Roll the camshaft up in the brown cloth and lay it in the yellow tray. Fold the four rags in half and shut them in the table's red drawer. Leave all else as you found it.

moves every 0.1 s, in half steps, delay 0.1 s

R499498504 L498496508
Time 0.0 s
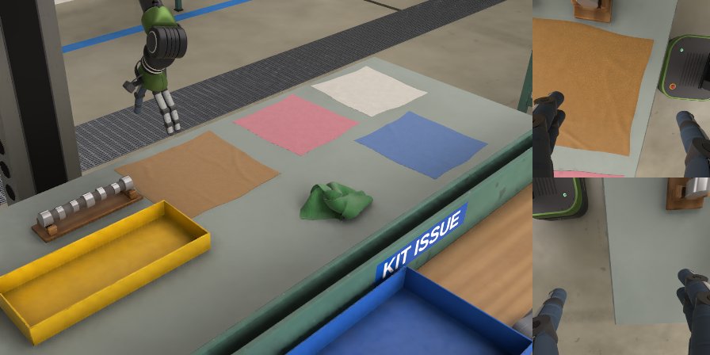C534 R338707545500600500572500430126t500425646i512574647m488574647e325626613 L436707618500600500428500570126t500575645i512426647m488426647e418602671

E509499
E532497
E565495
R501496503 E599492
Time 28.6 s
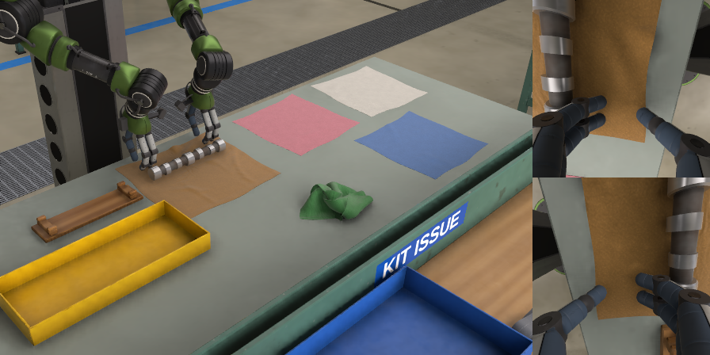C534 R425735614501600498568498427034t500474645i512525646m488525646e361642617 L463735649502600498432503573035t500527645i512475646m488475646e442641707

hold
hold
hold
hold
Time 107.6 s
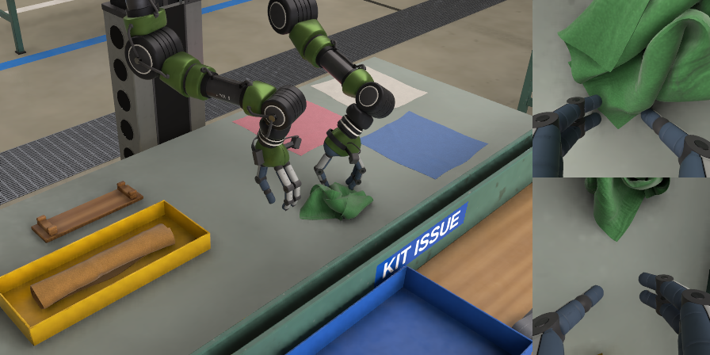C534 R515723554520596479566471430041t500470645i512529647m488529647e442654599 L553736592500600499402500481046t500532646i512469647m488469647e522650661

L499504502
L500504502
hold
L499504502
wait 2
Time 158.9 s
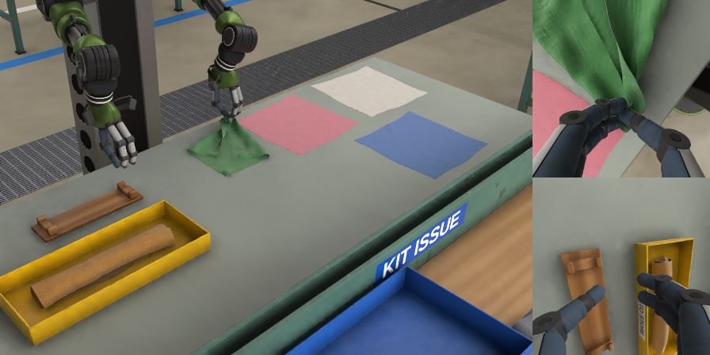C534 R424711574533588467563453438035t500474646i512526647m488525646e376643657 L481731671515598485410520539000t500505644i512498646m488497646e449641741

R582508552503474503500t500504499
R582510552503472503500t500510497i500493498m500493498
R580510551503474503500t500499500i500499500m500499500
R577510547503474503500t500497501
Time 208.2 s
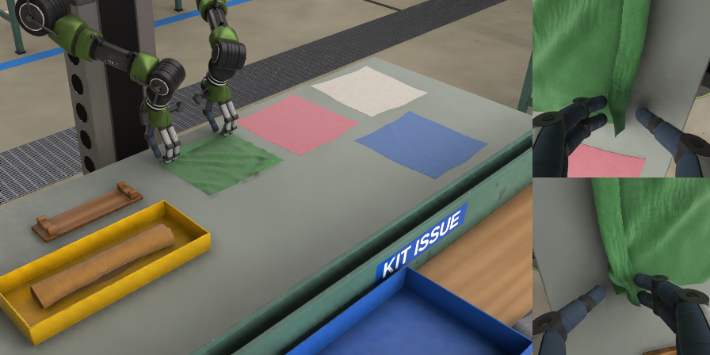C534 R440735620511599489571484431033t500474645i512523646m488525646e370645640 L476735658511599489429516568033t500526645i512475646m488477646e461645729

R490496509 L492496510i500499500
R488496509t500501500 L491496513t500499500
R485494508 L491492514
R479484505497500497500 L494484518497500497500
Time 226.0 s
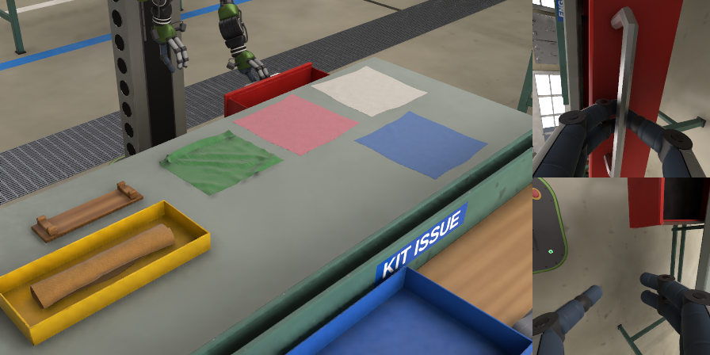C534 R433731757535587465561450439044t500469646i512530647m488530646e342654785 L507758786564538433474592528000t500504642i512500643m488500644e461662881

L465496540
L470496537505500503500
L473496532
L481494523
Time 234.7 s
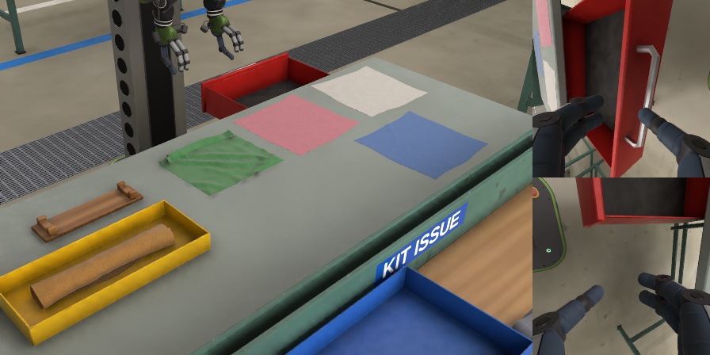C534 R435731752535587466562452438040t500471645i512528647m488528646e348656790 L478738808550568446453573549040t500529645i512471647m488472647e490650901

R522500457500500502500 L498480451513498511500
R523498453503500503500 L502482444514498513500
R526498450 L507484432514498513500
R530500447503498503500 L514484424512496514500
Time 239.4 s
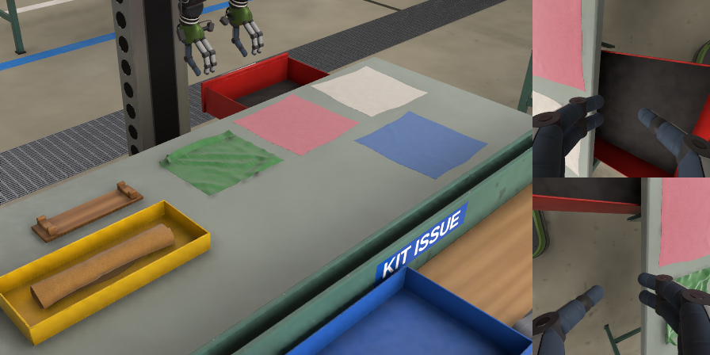C534 R461714711531591471565458437040t500471645i512528647m488528646e390650773 L496713748530591471434542563040t500529645i512471647m488472647e475650838

B552505501
B556506500
B558505501
B558505501
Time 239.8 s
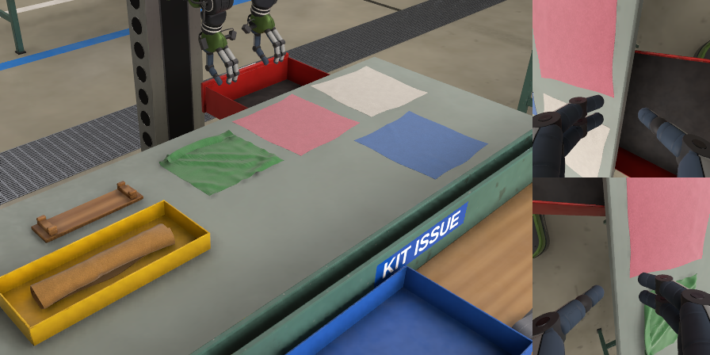C534 R479715695531591471566458437040t500471645i512528647m488528646e406650759 L514714732530591471434541563040t500529645i512471647m488472647e491650824

B555505501
B551505500
B545504500
B537504500
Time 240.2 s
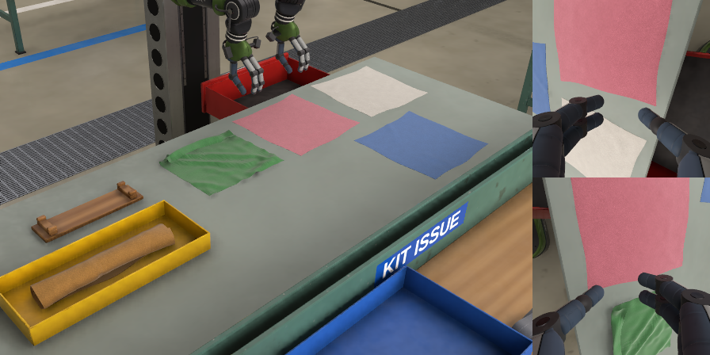C534 R497715680530591472566458437040t500471645i512528647m488528646e424650744 L532714717530591472434541563040t500529645i512471647m488472647e509650809

B527503501
B518502500
hold
hold
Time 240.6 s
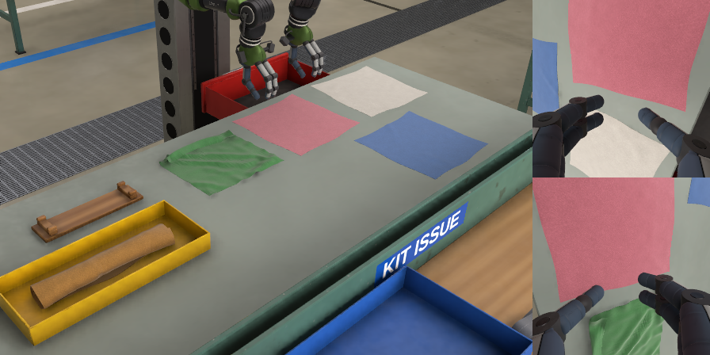C534 R505715674530591472566458438040t500471645i512528647m488528646e434650736 L540714711530591472434541562040t500529645i512471647m488472647e518650802

L497498503
hold
hold
hold
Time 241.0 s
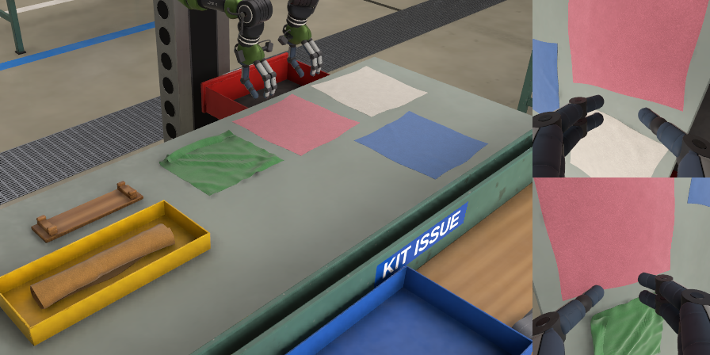C534 R504714674531591471566458438040t500471645i512528647m488528646e434650736 L539713712530591471434542562040t500529645i512471647m488472647e518650801

hold
hold
hold
hold
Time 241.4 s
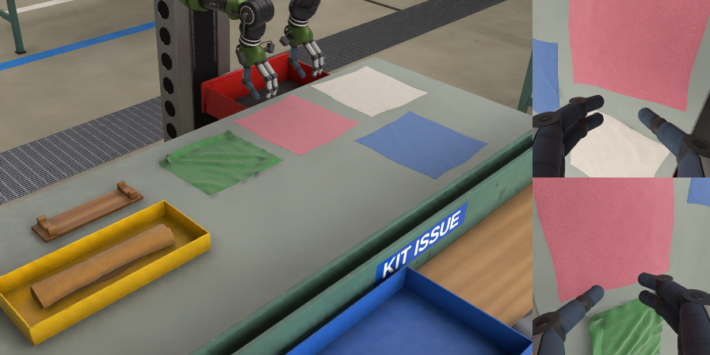C534 R505715674530591472566458437040t500471645i512528647m488528646e434650736 L540714711530591471434541562040t500529645i512471647m488472647e518650801

R499502502 L499502502
R500514500e501514498 L500514500e501514498
R500524500e501524498 L502524500e501524498
R500524500e502528500 L500524500e500528500
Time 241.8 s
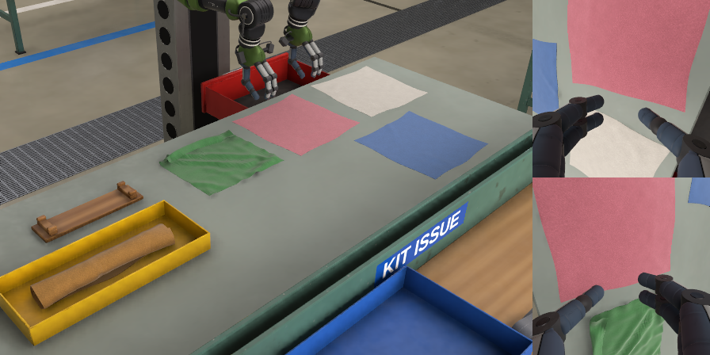C534 R504716674531591471566458438040t500471645i512528647m488528646e434650736 L539715711530591471434542562040t500529645i512471647m488472647e518650801

R500514502
L499504502
hold
hold
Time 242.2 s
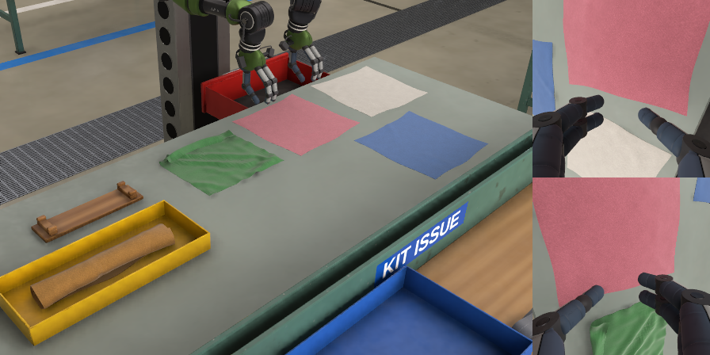C534 R505718674531591471566458438040t500471645i512528647m488528646e434654736 L539717711530591471434542562040t500529645i512471647m488472647e518654801

hold
hold
R507512488505500505500 L507514486505500505500
R514524474509500510500 L514528472509500510500
R520532464514500515500 L519538460514500515500
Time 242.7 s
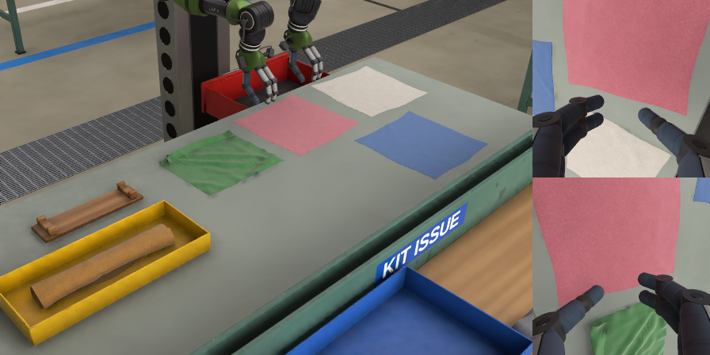C534 R505719674530591472566459437040t500471645i512528647m488528646e435654735 L539718711530591472434541563040t500529645i512471647m488472647e519654800

R521536462515500517500 L522540457514500515500
R520534466515500517500 L519536462515500517500
R519532470515500517500 L518534467514500515500
R516530475515502517500 L514532474515500517500
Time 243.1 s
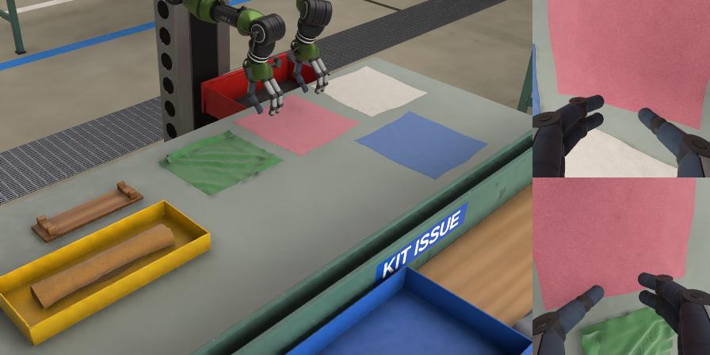C534 R508725667522595479569470434040t500471645i512528647m488528646e445654726 L543725704522595479431530566040t500529645i512471647m488472647e522651787

R514528480515502517500 L513530478514500515500
R512526483514500515500 L512528483514500515500
R511524485514500515500 L511526485514500515500
R509524487514500515500 L509524487514500515500
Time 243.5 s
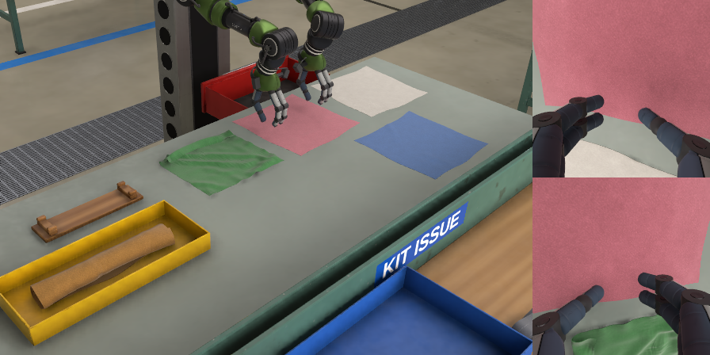C534 R510730664512598488571482432040t500471645i512528647m488528646e455651717 L545730700513598488428518567040t500529645i512471647m488472647e527647774

R508522490514500515500 L510522489514500515500
R506520492514500515500 L508520492514500515500
R505516495514500513500 L505516497514500513500
L502510500509500510500
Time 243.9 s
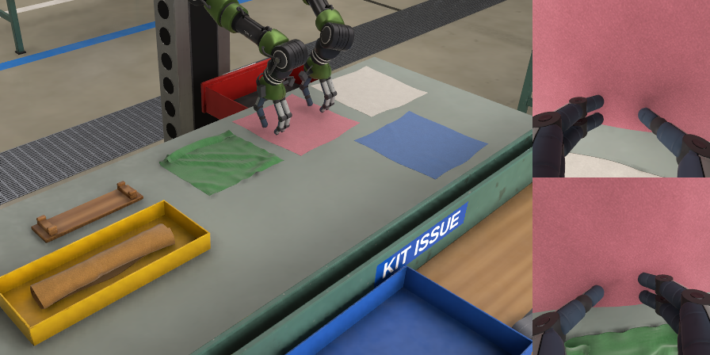C534 R512734662504600496572494431040t500471645i512528647m488528646e464647708 L546735698504600496427506569040t500529645i512471647m488472647e532640762

R500504500
hold
hold
hold
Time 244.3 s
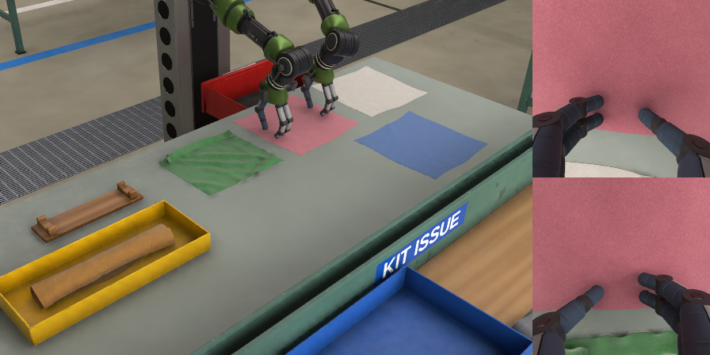C534 R512736661500600500572500431040t500471645i512528647m488528646e467645704 L547736697500600500427500569040t500529645i512471647m488472647e536634755

hold
hold
R500498502
L499496504
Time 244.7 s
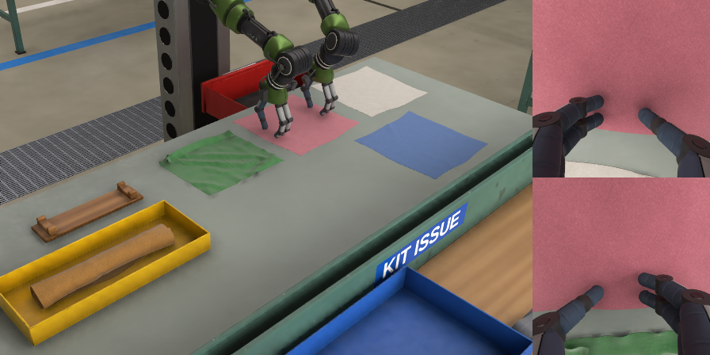C534 R512736661500600500572500431040t500471645i512528647m488528646e468645704 L547736697500600500427500569040t500529645i512471647m488472647e536634755

R501496504
hold
hold
hold
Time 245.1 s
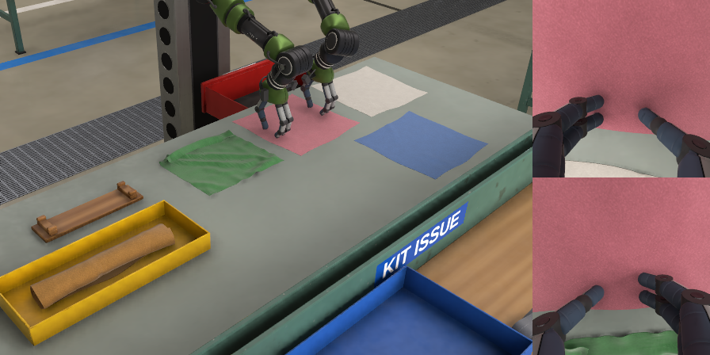C534 R512736661500600500572500431040t500471645i512528647m488528646e467645704 L547736698500600500427500569040t500529645i512471647m488472647e535635756

hold
R499500502
R499502502 L499502502
R499504502 L499504502
R500504502 L499504502
R500504500 L499504502
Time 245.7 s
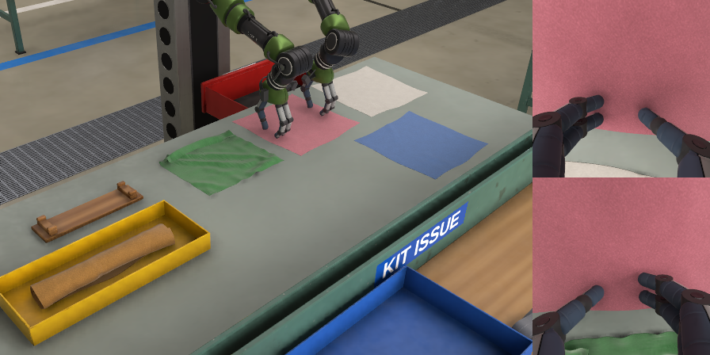C534 R512736661500600500572500431040t500471645i512528647m488528646e468645704 L547736698500600500427500569040t500529645i512471647m488472647e536634755

R500504502 L499504504
R499504502 L499504504
R499506502
hold
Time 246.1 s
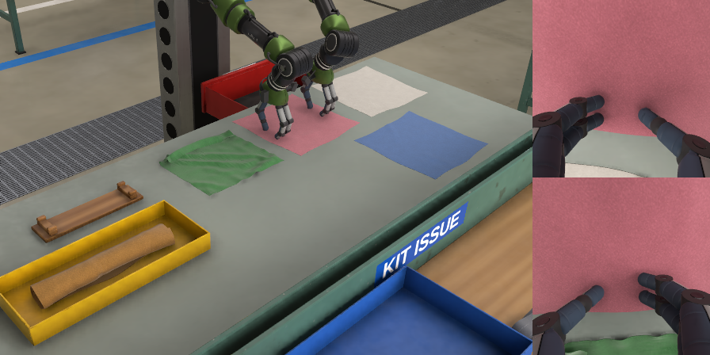C534 R512737661500600500572499431040t500471645i512528646m488528646e468644704 L547737697500600500427500569040t500529645i512472647m488472646e536633754

hold
hold
Rt500504500i500497500m500497500 Lt500496500i500504500m500504500
R499504502i500496500m500496500 Li500505500m500505500
L499502504t500496500i500505500
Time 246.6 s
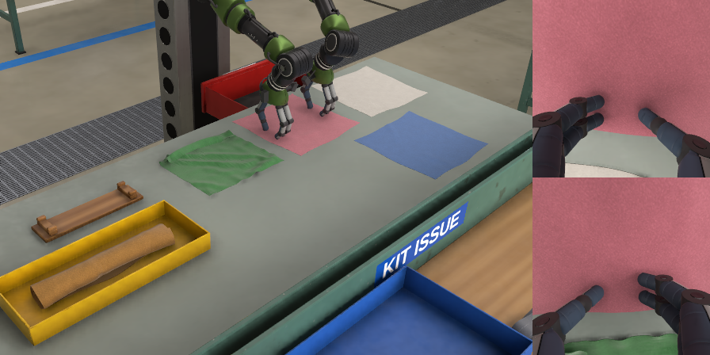C534 R512737661500600500572499431039t500471645i512527646m488527646e468644703 L547737697500600499427500569039t500528645i512472647m488473646e536633754

R499502502t500504500i500496500m500496500 Lt500496500i500505500m500504500
Rt500504500i500496500m500496500 Lt500496500i500505500m500504500
Rt500504500 Lt500496500m500504500
Rt500504500i500496500m500496500 Lt500496500i500504500m500504500
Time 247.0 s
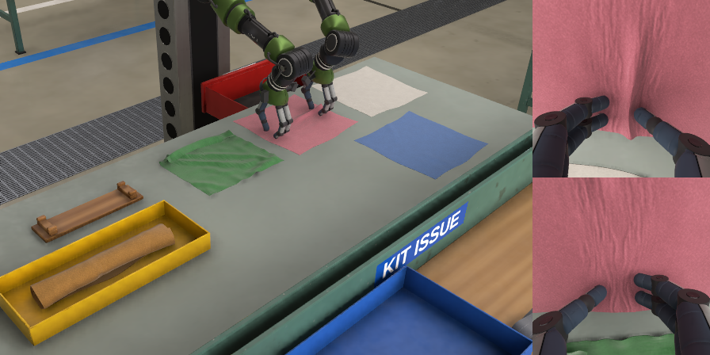C534 R512737661500600500572500431032t500474645i512523646m488523646e468644703 L547737697500600500427500569029t500524645i512478646m488478646e536633754

Rt500504501i500496501 Lt500496500i500504500m500504500
R499504502500500500500t500504501m500496501 Li500504501m500504501
Rt500505500i500496500 Lt500497501i500504501m500504501
R498504500t500506499i500495500m500496500 Lt500497501i500504501m500504501
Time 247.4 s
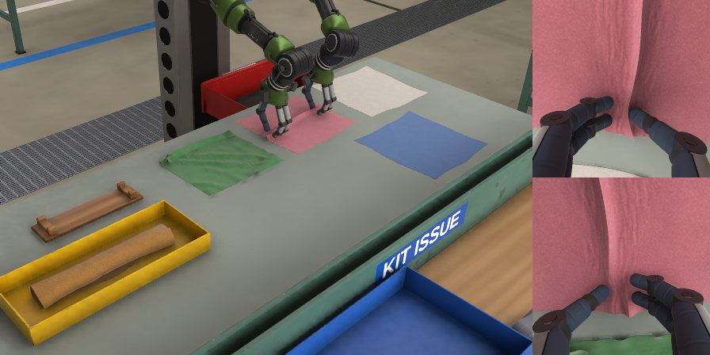C534 R512737661500600500572500431024t500478646i512518647m488519646e468644704 L547737697500600500427500569018t500518645i512483646m488483646e536633754

R500502500t500506500i500495500m500495500 Lt500496500i500505500m500505500
Rt500505500i500495500m500495500 Lt500495500i500506500m500505500
R499502502t500505500i500496500m500496500 Lt500495500i500506500m500505500
R499504502t500506500i500495500m500495500 Lt500496500i500505500m500505500
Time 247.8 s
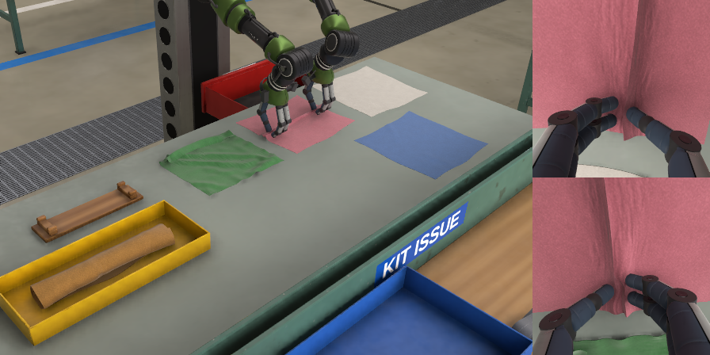C534 R512737661500600500572500431014t500483646i512513646m488514646e469644703 L547737697500600500427500569010t500515645i512488647m488488647e536633754

Rt500505500i500495500m500496500 Lt500495500i500506500m500505500
R499502502t500505500i500495500m500496500 Lt500495500i500506500m500505500
Rt500506500i500495500m500495500 Lt500495500i500506500m500505500
Rt500506500i500495500m500495500 L500502506t500494500i500502500m500505500
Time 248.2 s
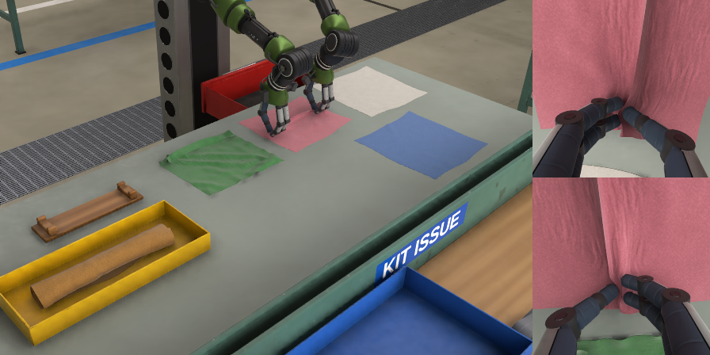C534 R512737661500600500572500431003t500488646i512508647m488509646e469644703 L547737697500600499427500569000t500510646i512494647m488494647e536633754

Rt500506500i500495500m500495500 L500502506t500493497i500506497m500505498
Rt500502499i500494499m500494499 Lt500480489i500517492m500515492
Rt500504498i500497499m500497499 Lt500470481i500526486m500524486
Rt500516492i500488494m500488494 Lt500467478i500527484m500527484
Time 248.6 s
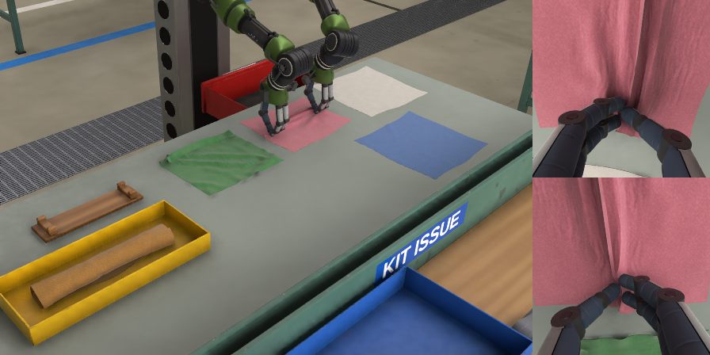C534 R512736661500600500572500431000t500490647i512505648m488507648e469644703 L547737697500600500427500569000t500508646i512496647m488496647e536633754

Rt500528484i500480489m500480489 Lt500468478
R497502503t500535477i500473484m500473484 L499502504
Lt500469479
L499504504
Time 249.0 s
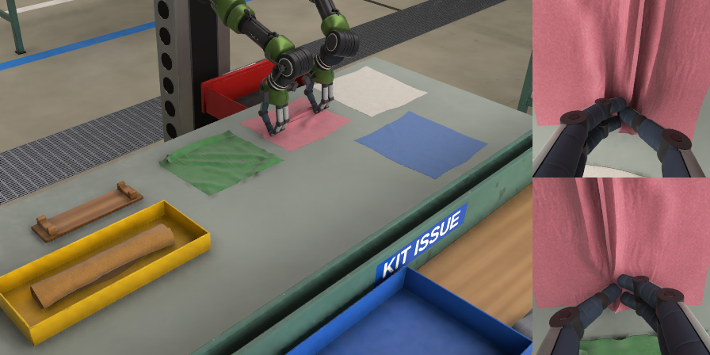C534 R513737661500600500572500431000t500491646i512504647m488505647e468644703 L547737697500600500427500569000t500507645i512497647m488497646e536633754

Rm500475485
R498504500
L499502504
hold
R498502500
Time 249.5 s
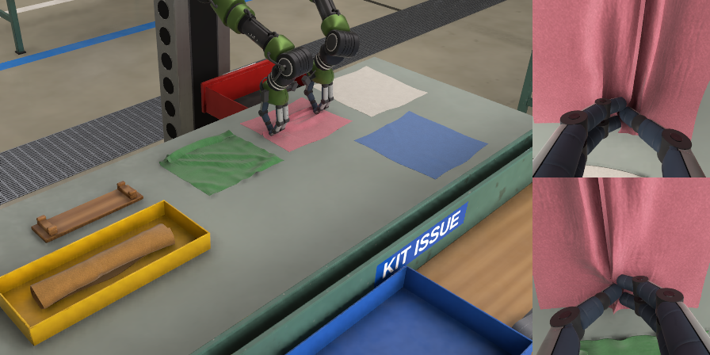C534 R513736662500600500572500431000t500492645i512504647m488504646e468644704 L547737697500600500427500569000t500507645i512497647m488497646e536633754

Ri500475485
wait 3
R496504501
hold
L499504504
R498502500
hold
hold
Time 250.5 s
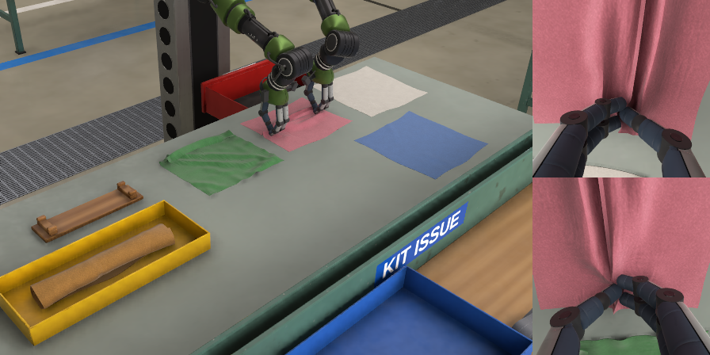C534 R513737662500600500572500431000t500492645i512504646m488504646e468644704 L547737697500600500427500569000t500507645i512497647m488497646e536633753

L500502506
hold
R496500501498500500500 L500500506500500498500
R496496501495500497500 L500496506497500495500
R494490501492500494500 L498490507494502493500
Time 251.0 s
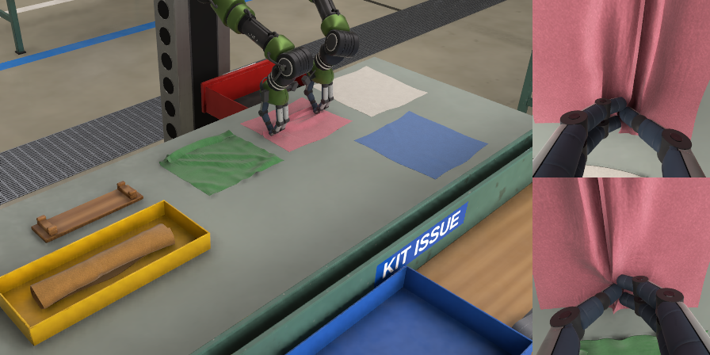C534 R513736661500600500572500431000t500492645i512504646m488504646e468644704 L547737697500600499427500569000t500507645i512497647m488497646e536633754

R495484503492500492500 L496484509494502491500
R493478504489500490500 L496478509491502488500
R495474503486500487500 L498472509488500484500
R495468503484500485500 L498468509485500483500
